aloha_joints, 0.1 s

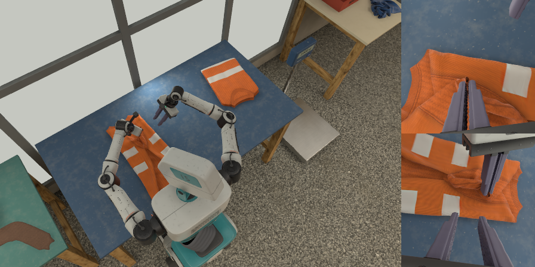R joints 81 38 -62 79 -88 86 -55, 587 -151 146, 18 44 -88, 98 2 21, 36. L joints 84 6 -80 54 -95 67 -20, 648 -47 65, 26 -39 -88, -90 -44 -7, 4. Torso joints 277. Base. Camera -298 249 1684, 38 -31 -87, -60 -80 3
[1.470, 0.113, -1.389, 0.936, -1.662, 1.164, -0.345, 0.03, 1.413, 0.666, -1.076, 1.378, -1.530, 1.496, -0.957, 0.28, 0.277, 0.000, 0.000, 0.000]

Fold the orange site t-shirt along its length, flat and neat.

[1.488, 0.119, -1.387, 0.949, -1.663, 1.178, -0.317, 0.05, 1.414, 0.666, -1.076, 1.378, -1.531, 1.496, -0.957, 0.28, 0.277, 0.000, 0.000, 0.000]
